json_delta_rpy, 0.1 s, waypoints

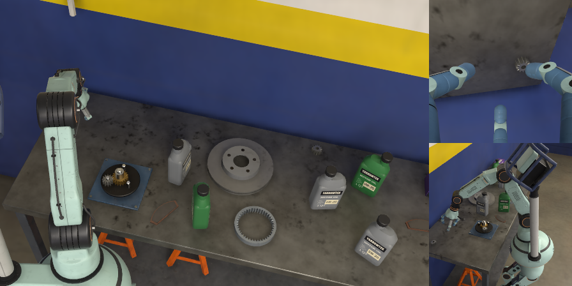R 524 74 1030, 32 4 -95, 68 68 26, 70, tips 0 -43 146, 37 21 147, -37 22 147. Base. Camera -780 -328 2534, 61 -6 -79, 0 -100 7

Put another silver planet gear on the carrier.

{"arm": {"position": {"x": 87.5, "y": 39.9, "z": -45.6}, "rotation": {"roll": -1.4, "pitch": 12.5, "yaw": -2.5}, "grip": 0.50, "thumb": {"thumb_x": 0.0, "thumb_y": 0.1, "thumb_z": 0.3}, "index": {"index_x": 0.3, "index_y": 0.1, "index_z": 0.1}, "middle": {"middle_x": -0.1, "middle_y": 0.0, "middle_z": -0.1}}, "base": {"forward": -0.1, "left": -0.3, "turn_left": 0.0}}
